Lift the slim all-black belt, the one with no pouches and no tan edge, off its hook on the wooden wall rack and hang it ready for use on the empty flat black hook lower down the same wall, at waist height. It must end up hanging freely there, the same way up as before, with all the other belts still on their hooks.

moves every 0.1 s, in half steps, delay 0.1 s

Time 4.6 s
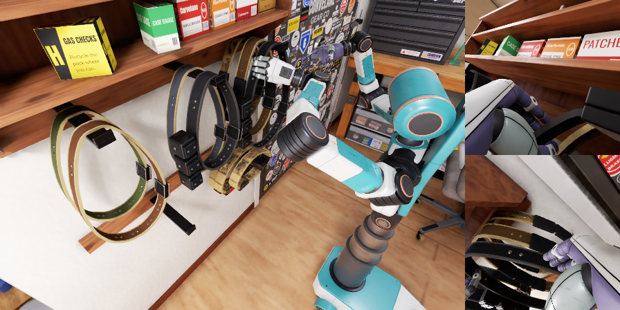C542 R581596502435512425430527566093t515490622i521603619m504605623r487605619l472601598e671656525 L519584467434513574567554550022t515471622i521433623m504436623r488439620l472436608e539593368

L500500500t500496500i500504500m500504500r500506500l501505500
Lt500496500m500504500r500505500l501505500
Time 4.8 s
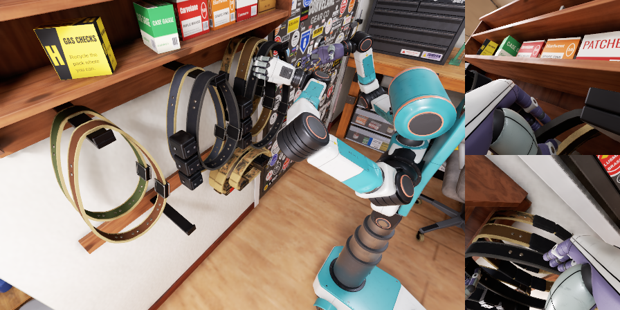C542 R581596502435512425430527566093t515490622i521603619m504605623r487605619l472601598e671656525 L520584467434512574567554550017t515469622i521435623m504439623r488443620l472439608e539593368

Lt500496500i500504499m500504500l500505499
Lt500495500i500504499m500504500r500500499l500504499
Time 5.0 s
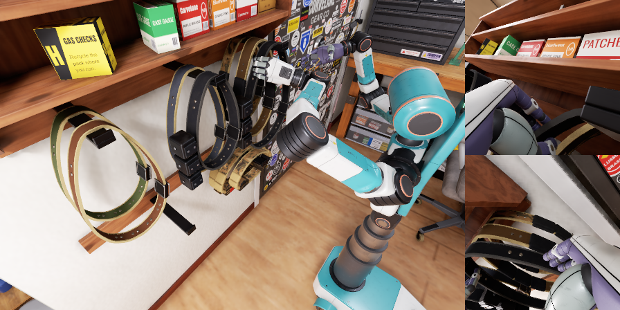C542 R581596502435512425430527566093t515490622i521603619m504605623r487605619l472601598e671656525 L519584467434512575567554550013t515467622i521437623m504441623r487446620l473442608e539593368

L502500499t500495500m500504500r500500499
L500500500t500495500i500500501m500504500
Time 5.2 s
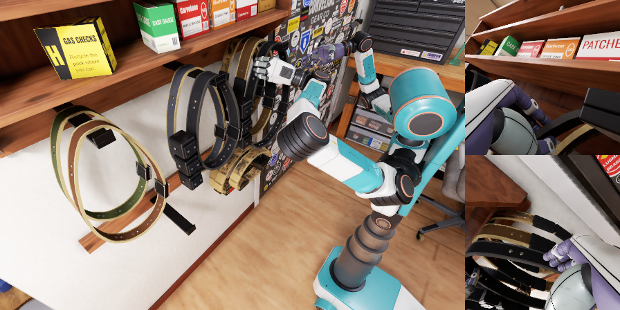C542 R582596502435512425430527566093t515490622i521603619m504605623r487605619l472601598e671656524 L520583467435512575567554550008t515464622i521440622m504443623r487447620l472445607e539593369

Lt500501500m501500500l500499501
hold
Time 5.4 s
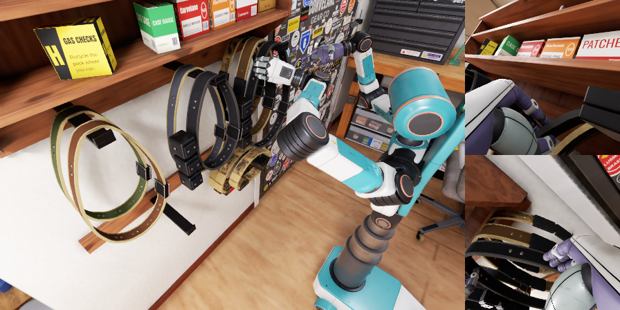C542 R581596502435512425430527566093t515490622i521603619m504605623r487605619l472601598e671656525 L520584467434512575567554550006t515463622i521441622m504444623r487446619l472446607e539593369

Li500502500m500499500
Li500504499l500501500
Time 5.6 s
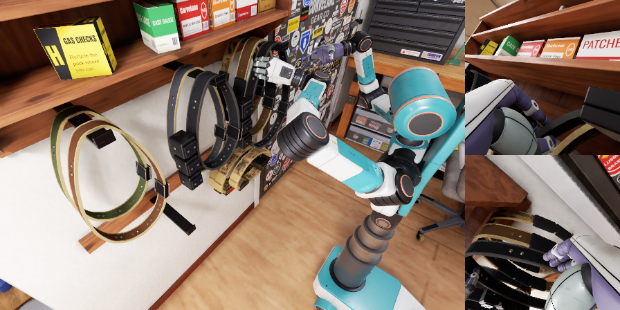C542 R581596502435512425430527566093t515490622i521603619m504605623r487605619l472601598e670656525 L520584467434512574567554550007t515464622i521440622m504444623r487446619l472445607e539593369

Li500505499
Li500504499
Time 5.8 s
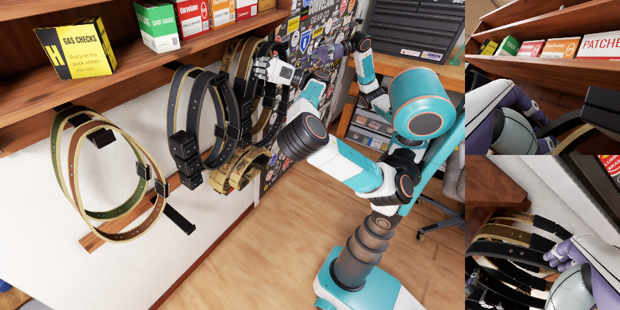C542 R581596502435512425430527566093t515490622i521603619m504605623r487605619l472601598e670656525 L520584467434512574567554550007t515464622i521443622m504443623r487446619l472445607e539593369

hold
Li500504499
Lt502485495i500506498m500505498r500502499
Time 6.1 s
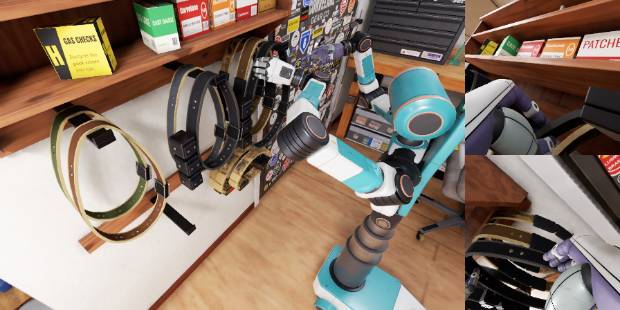C542 R581596502435512425430527566093t515490622i521603619m504605623r487605619l472601598e670656525 L520584467434512574567554550006t515465622i521445621m504443623r487446619l472446607e539593369

L502498499t504471486i499513495m501509496r501503499l500502500
L502492499501500497500t506462477i498519491m501512494r501505498
L502484499504500494500t506465478i498520491
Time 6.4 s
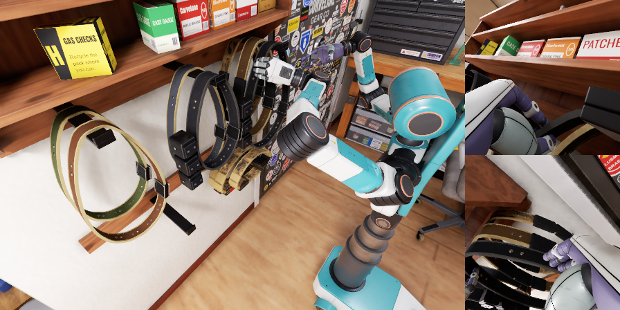C542 R581596502435512425430527566093t515490622i521603619m504605623r487605619l472601598e670656525 L520584467434512574567554550001t515462622i521446621m504445623r487447619l472446607e539593369

L502472499506500493500t506465479i498520491m501513494l500501500
L502464499510498492500r501506497
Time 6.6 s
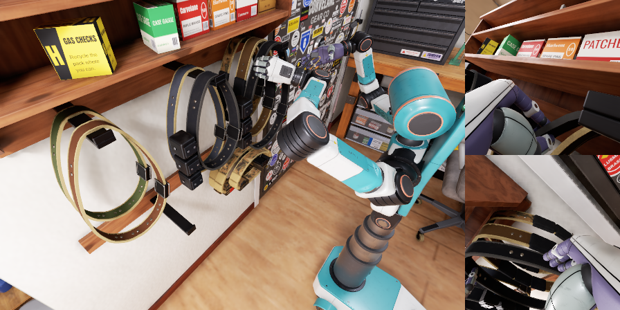C542 R581596502435512425430527566093t515490622i521603619m504605623r487605619l472601598e671656525 L520583467435513574568552551000t514461621i522447620m504445623r488446619l472448607e539593369

L501458497511498489500t507464478l501502499
L501460497511498489500i498517492m499512494l501503499
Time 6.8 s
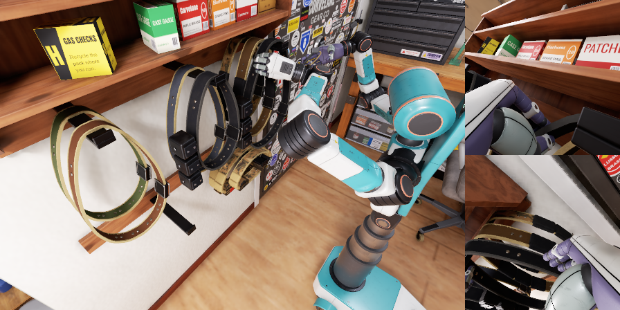C542 R581596502435512425430527566093t515490622i521603619m504605623r487605619l472601598e671656525 L520579467434513574569549553000t514462622i521449620m506446623r488446619l472448607e540591369

L501470497507500491500
L503478497506500493500
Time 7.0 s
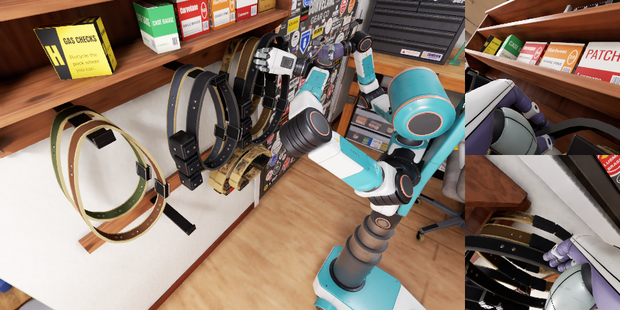C542 R581596502435512425430527566093t515490622i521603619m504605623r487605619l472601598e670656525 L519575467434513574571545555000t514462622i521449620m505446623r488445619l472447607e541590370

L503486497t509462477i498515493m502511494
hold
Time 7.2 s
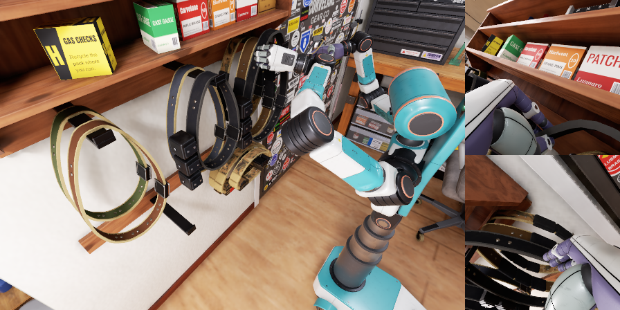C542 R581596502435512425430527566093t515490622i521603619m504605623r487605619l472601598e670656525 L520573466435513575572542555000t513462622i522449620m502446623r488446619l471448607e541589370

L501496502
L502496499504500499500
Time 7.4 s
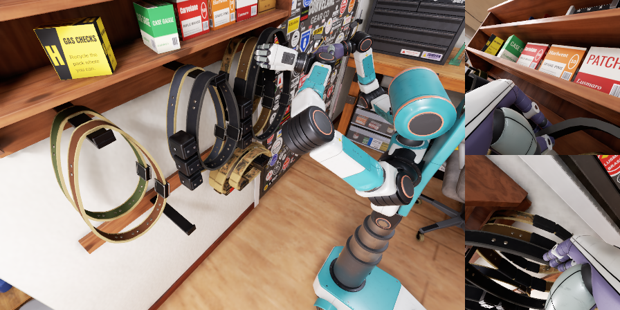C542 R581596502435512425430527566093t515490622i521603619m504605623r487605619l472601598e671656525 L520572467435513575572542555000t513462622i521449620m504446623r488446619l472448607e542589370

hold
hold
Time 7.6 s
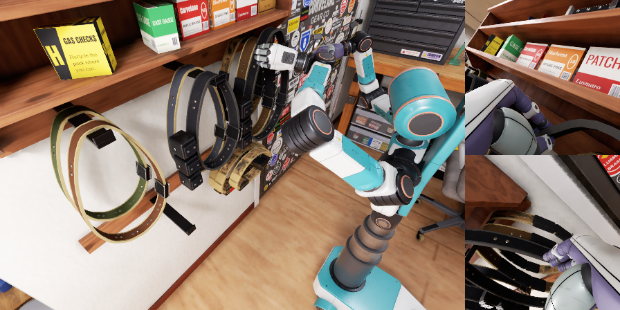C542 R581596502435512425430527566093t515490622i521603619m504605623r487605619l472601598e671656525 L520572467435513575572541556000t513462622i521449620m504446623r488446619l472448607e542589370

L509498490
L518498480t510462476m501512494r500506498
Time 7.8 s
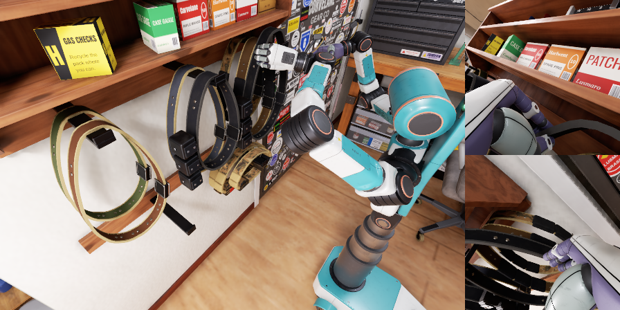C542 R581596502435512425430527566093t515490622i521603619m504605623r487605619l472601598e671656525 L520572467435513575572541556000t513462622i521449620m504446623r488446619l472448607e541589370

L533496468501504497500
L544496459501506497500
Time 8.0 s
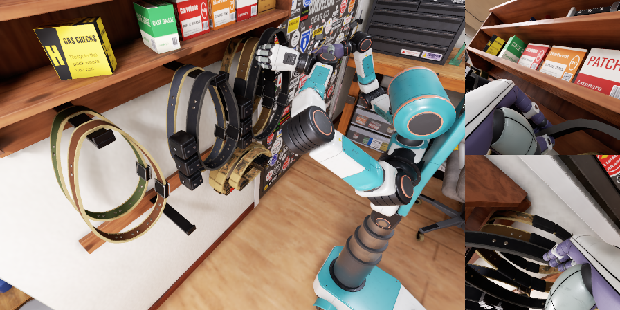C542 R581596502435512425430527566093t515490622i521603619m504605623r487605619l472601598e671656525 L521572465435513575572541556000t514462622i521449620m504446623r488446619l472448607e542589369

L556498450
L563498446503502497500
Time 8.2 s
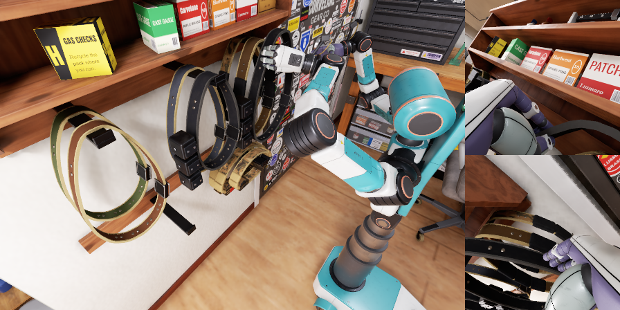C542 R581596502435512425430527566093t515490622i521603619m504605623r487605619l472601598e671656525 L525572462436513576573541554000t514462622i521449620m505446623r487445619l472448607e542588365

L556500444501502497500r501507497l502503499e505498468
L540504444
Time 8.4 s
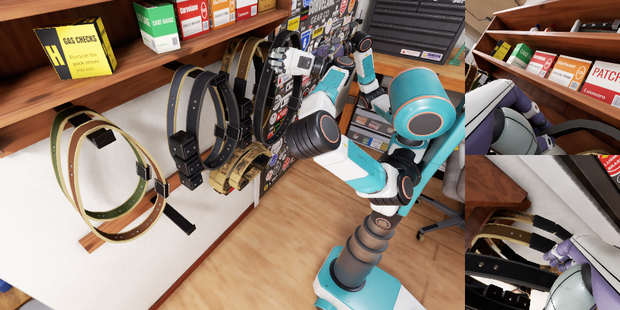C542 R581596502435512425430527566093t515490622i521603619m504605623r487605619l472601598e671656525 L533572455437513577574541553000t514462622i521449620m506446623r487445619l472448607e543587362

L514512443
L490518442t510462476l501501500
